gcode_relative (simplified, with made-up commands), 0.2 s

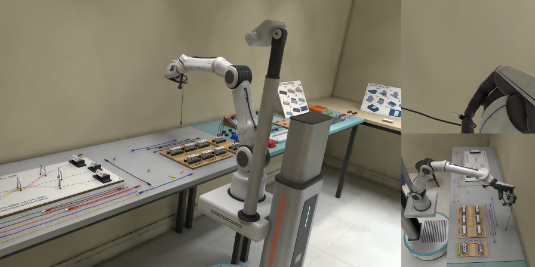R 809 -299 355, 22 -85 -47, 97 25 0, 0, tips 25 55 155, 26 76 157, 9 64 89, -14 61 79, -31 59 72. Base. Camera -760 1368 785, 60 -74 -31, -74 -66 12

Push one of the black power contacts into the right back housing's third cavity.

G91 G1 X0.4 Y3.9 Z-10.2 A0.0 B0.0 C0.0 S0.2
